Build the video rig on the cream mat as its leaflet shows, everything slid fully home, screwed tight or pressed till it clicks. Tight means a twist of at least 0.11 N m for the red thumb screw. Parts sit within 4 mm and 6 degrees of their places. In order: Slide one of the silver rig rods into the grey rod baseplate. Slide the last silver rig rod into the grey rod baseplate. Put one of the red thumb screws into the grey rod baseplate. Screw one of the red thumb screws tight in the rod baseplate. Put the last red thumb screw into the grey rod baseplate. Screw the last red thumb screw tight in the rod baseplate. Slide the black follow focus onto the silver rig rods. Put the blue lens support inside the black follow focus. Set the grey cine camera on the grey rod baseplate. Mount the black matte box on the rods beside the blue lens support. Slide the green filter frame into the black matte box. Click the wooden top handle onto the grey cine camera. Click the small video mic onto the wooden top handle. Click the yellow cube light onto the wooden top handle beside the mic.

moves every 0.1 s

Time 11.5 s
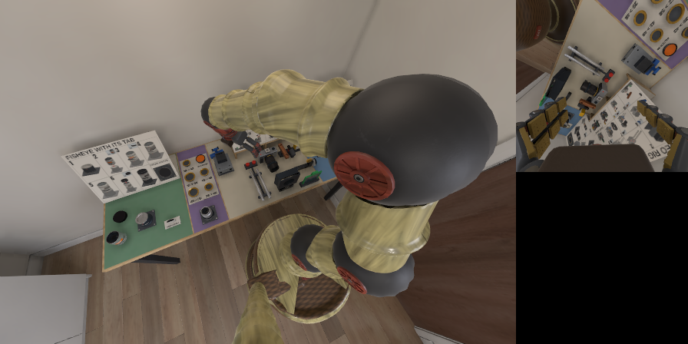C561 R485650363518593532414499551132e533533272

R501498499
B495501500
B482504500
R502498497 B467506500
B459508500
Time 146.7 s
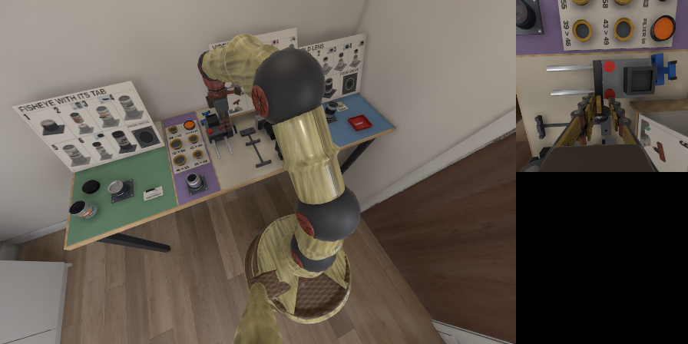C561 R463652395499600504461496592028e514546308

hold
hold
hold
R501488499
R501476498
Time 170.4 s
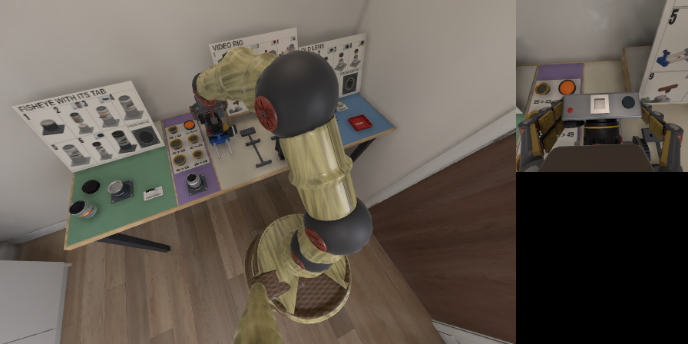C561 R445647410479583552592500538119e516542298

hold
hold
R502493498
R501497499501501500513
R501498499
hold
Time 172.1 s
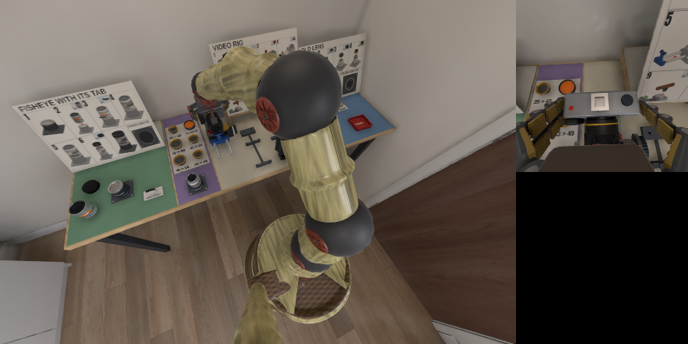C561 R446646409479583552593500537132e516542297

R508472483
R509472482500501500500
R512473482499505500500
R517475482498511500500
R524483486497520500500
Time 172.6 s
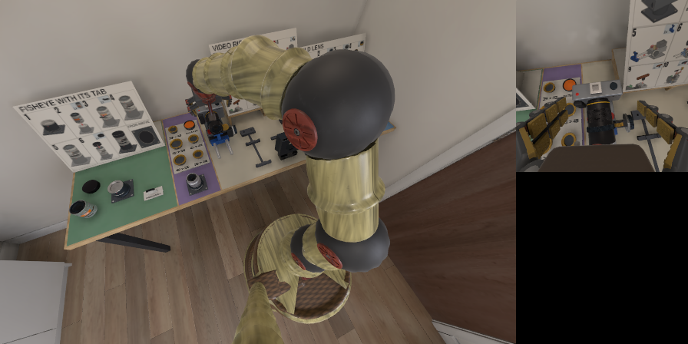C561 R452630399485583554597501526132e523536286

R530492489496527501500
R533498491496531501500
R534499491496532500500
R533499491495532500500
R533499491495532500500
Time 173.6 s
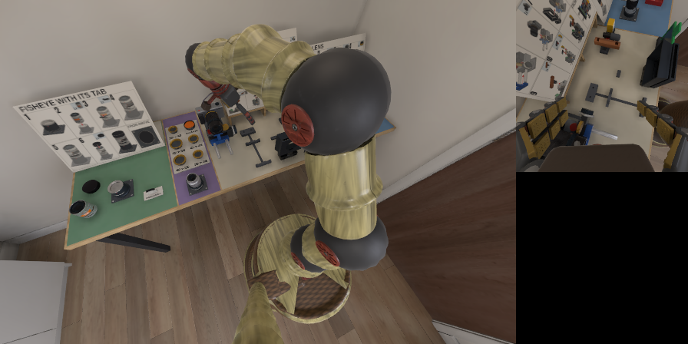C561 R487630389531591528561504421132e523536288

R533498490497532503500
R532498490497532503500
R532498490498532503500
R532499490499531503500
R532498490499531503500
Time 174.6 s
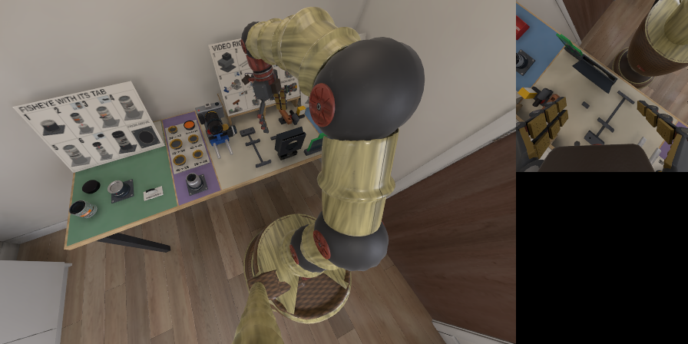C561 R520629379525596488448503415132e532536291

R531498491502531503500
R531498491502531503500
R530498491502530503500
R527501491502527503500
R523506491502522502500
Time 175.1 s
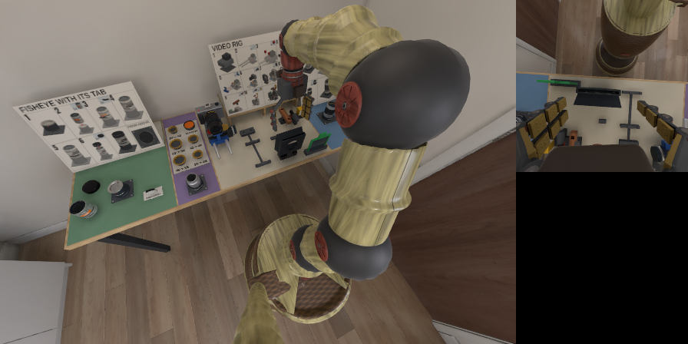C561 R535630374509598481410500456132e538535287

R514511493501512500500
R506514495500504500500
R501509497
hold
R500498499
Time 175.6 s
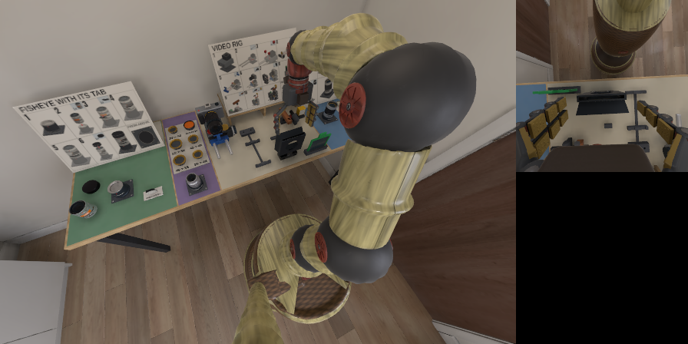C561 R538635373508598481407500463132e540535287

hold
hold
hold
R501499499
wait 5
R499499499
hold
hold
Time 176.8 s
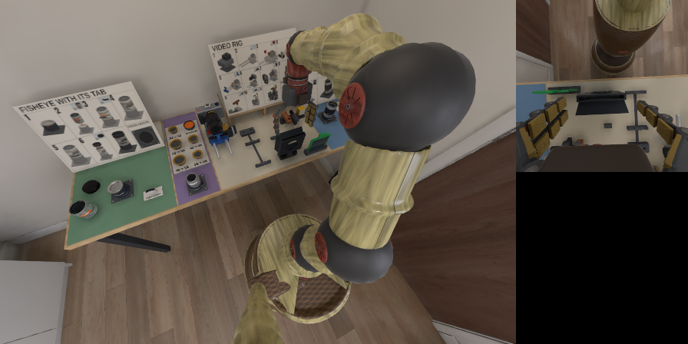C561 R538635373508598481407500462132e540535287

hold
R502510497
R502521496501500499500
R503527494
R503526494
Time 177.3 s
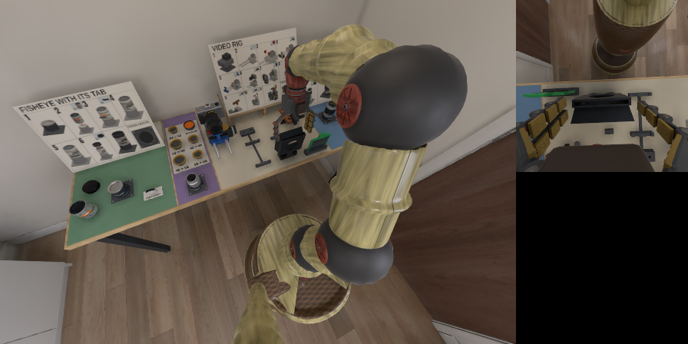C561 R538645371509598481407501462132e540536288

R503522494
R502516496
R501508497
hold
hold
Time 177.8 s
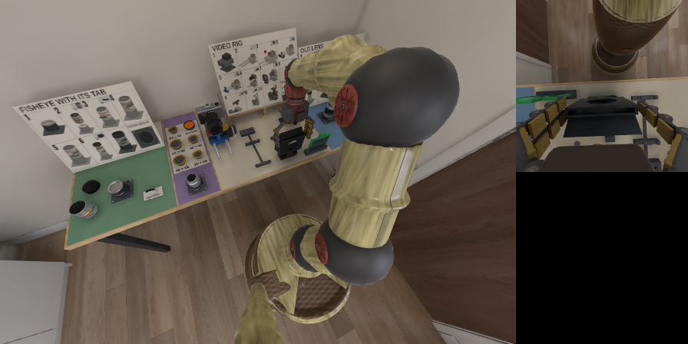C561 R539651370509598482407501462132e540537289

R500499499500499500460
R500499500500499500460
R501499500500500500460
R501498499
hold
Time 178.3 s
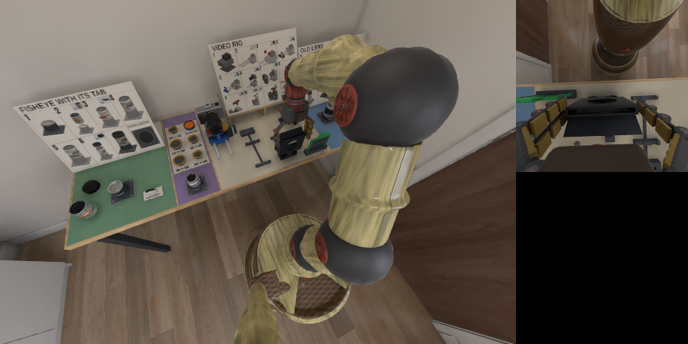C561 R539651370509598482408501462127e540537289

R500498499500500500460
R500499499500500500460
R500499499500500501460
R500499499500500500490
R500499499500500500490
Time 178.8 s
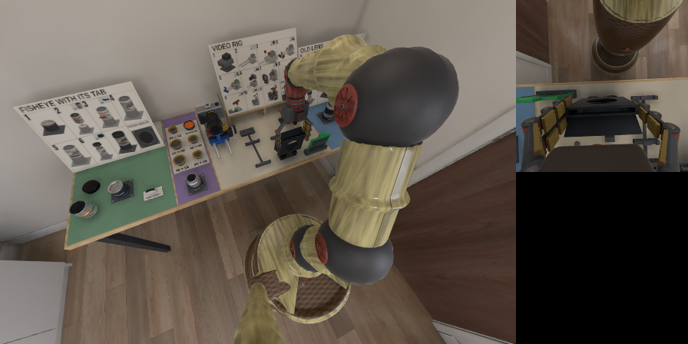C561 R539651370509598482408501462116e539537289

R500499499500500500490
hold
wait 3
R500488499500499500500
R497479498500495500500
R489479496501485500500
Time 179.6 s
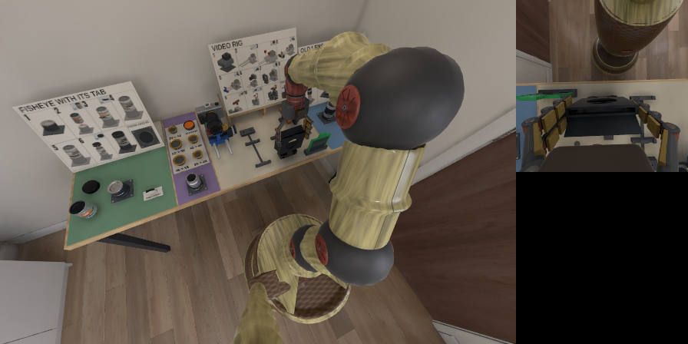C561 R538647370509598482409501459115e539536287

R481485493500474500500
R476490491499469500500
R475492491500468500500
R476492491500468500500
R477492491500468500500
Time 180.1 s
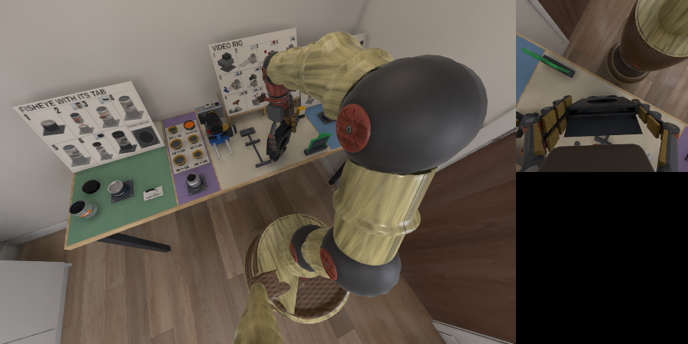C561 R527642366518598489440502420115e537534279

R476493492499468500500
R476495492499468500500
R476495492500468501500
R477496492500468501500
R477497491499468500500
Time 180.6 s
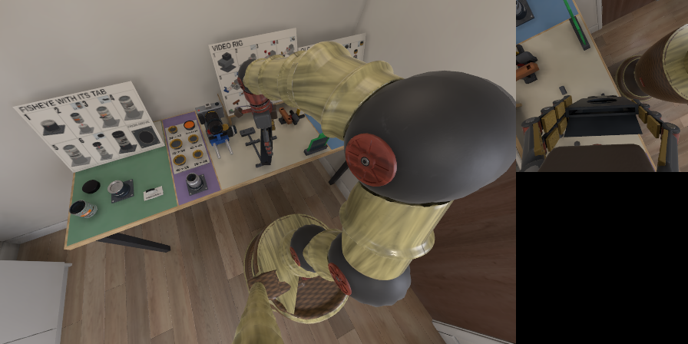C561 R512640362523597503505502400115e537533272

R476498492499468500500
R476499492500468500500
R477498492500468501500
R477498492500468501500
R476498492500469501500
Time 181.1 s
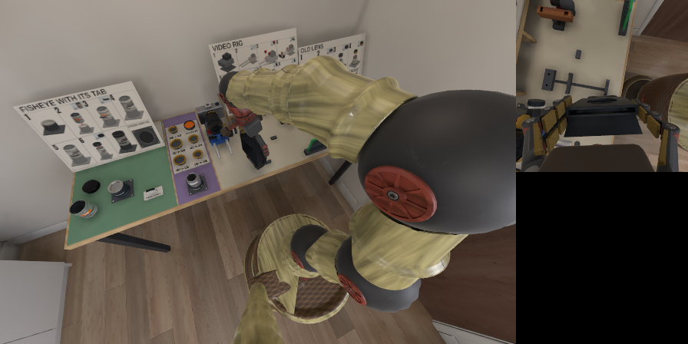C561 R499640358518597516563501422115e539533266

R476498492500469500500
R476499492500468500500
R476499492500468501500
R476499491500468501500
R476499491500468501500
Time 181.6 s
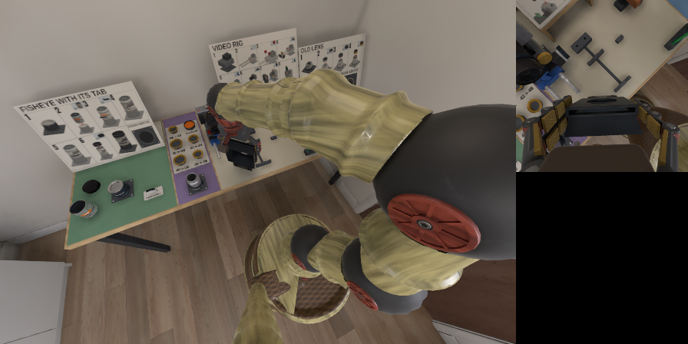C561 R485641354507597525596500473115e541533262

R475499491499468501500
R475499491499468500500
R476500493500469500500
R478500502500474501500
R480499512500482501500
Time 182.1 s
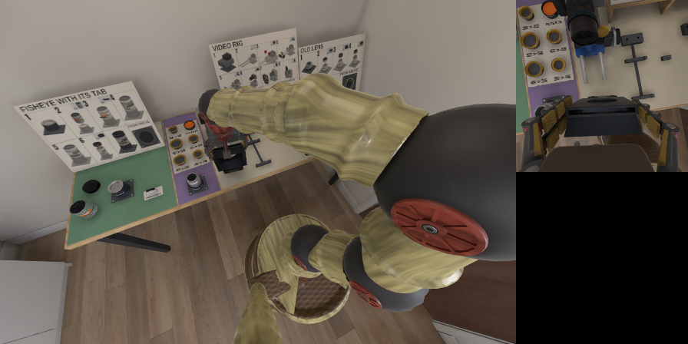C561 R471641351493597524595499530115e540532264

R485498517500491501500
R491498517
R498497510
hold
hold
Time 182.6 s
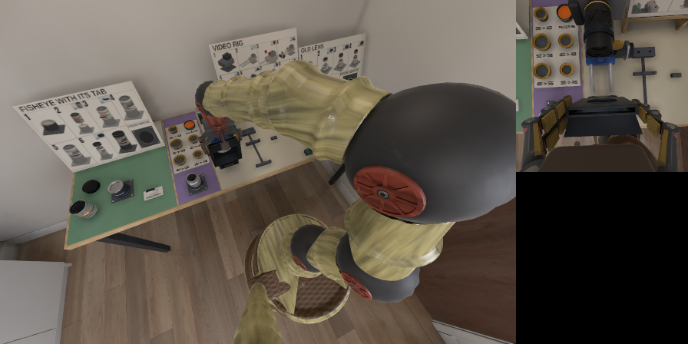C561 R466642357490597524593500538115e536533268

R501497499
hold
hold
hold
hold
hold
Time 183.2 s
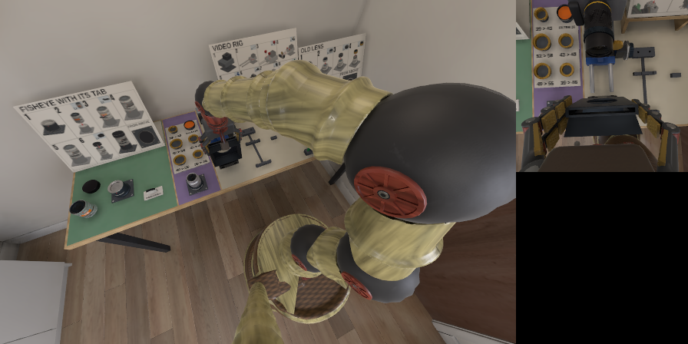C561 R466642357490597524593500538115e536533268

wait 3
R502497500
hold
hold
R501498499
hold
R500498503
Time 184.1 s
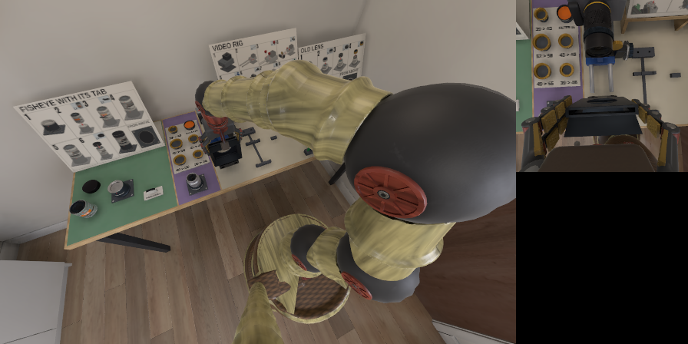C561 R466641357490597524593500538115e536533268

R498497507
R497497508499499500500
R498498506
R499498506
R499497506501501501500
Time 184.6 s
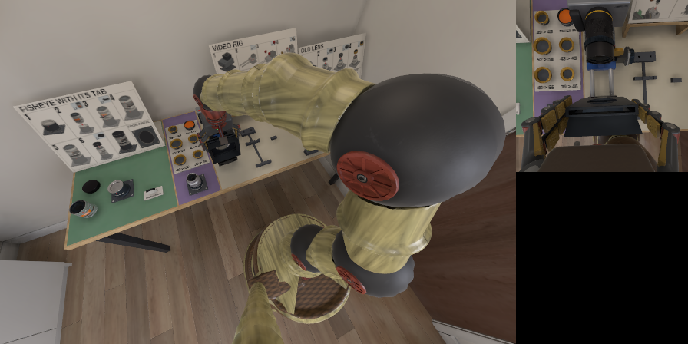C561 R464641362490597523592500538115e533533272

hold
hold
hold
R498498508
R494498517
